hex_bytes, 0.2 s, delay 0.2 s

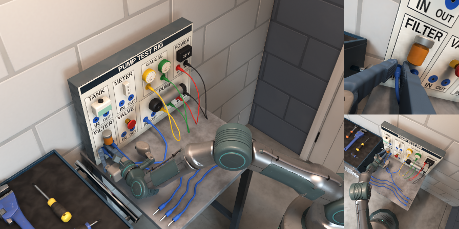R -258 1093 897, -66 8 75, 75 -6 66, 11. Base. Camera 2057, 0 71 70, 100 0 0

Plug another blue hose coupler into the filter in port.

80F8127BA800800800BE8800800800
